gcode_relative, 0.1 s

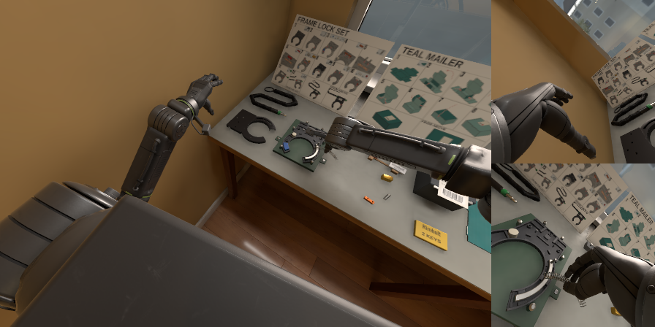R 592 -83 851, 1 -1 -100, 97 -23 1, 5, tips 13 29 104, 20 47 105, 5 47 105, -8 35 47, -18 35 43. L 521 312 997, 70 0 -71, -71 -1 -70, 81, tips 13 10 103, 18 -89 104, 3 -90 105, -11 -90 102, -24 -88 86. Base. Camera 117 29 1364, 49 22 -84, 40 -91 0

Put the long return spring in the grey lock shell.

T1 G91 G1 X12.9 Y14.5 Z-2.7 A0.0 B0.0 C0.0 S0.0
